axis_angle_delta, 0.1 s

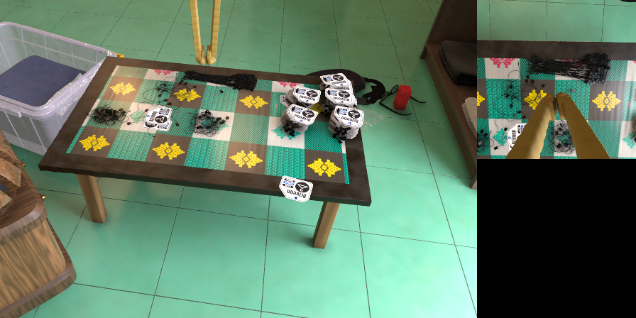R 826 -65 121, 0 0 -100, 81 -59 0, 1. Camera 237 -897 737, 47 53 -71, 78 -63 4

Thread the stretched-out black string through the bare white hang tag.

rotation: 0.06 0.56 0.83 0.1; gripper: 0.5
